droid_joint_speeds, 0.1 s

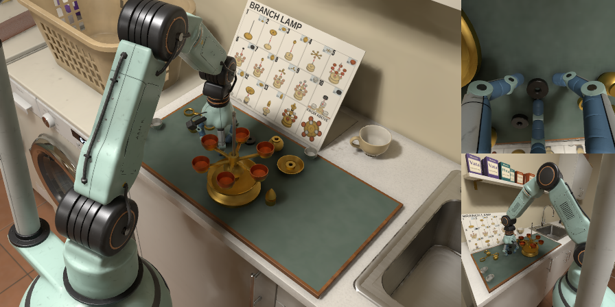R joints -16 26 108 -3 40 -35, 446 128 29, 0 0 -100, 61 79 0, 47, tips 0 -32 147, 28 16 147, -27 16 147. Torso joints 291. Base. Camera -315 -627 1014, 53 49 -69, 68 -73 0

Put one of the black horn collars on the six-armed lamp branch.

[0.00, 0.00, 0.00, 0.00, 0.00, 0.00, 0.69, 0.000, 0.059, -0.003, -0.054, -0.030, 0.000, 0.058, -0.032, -0.009, 0.000, 0.000, 0.000, 0.00]
